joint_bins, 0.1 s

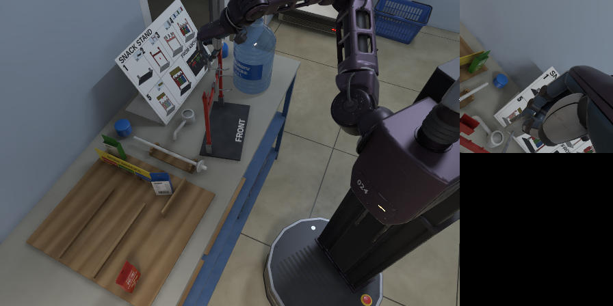R joints 52 133 -46 117 91 -58 44, 272 -521 388, 5 -6 -100, 74 -67 8, 0, tips 13 33 104, 20 45 105, 5 44 105, -8 36 47, -18 35 43. Torso joints 675. Base. Camera 571 135 962, -28 -50 -82, -87 48 0

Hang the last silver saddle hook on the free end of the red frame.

132 126 113 134 115 139 132 1 128 128 128 128 128 128 128 128 128 128 128 128 128 128 128 128 128 128 128
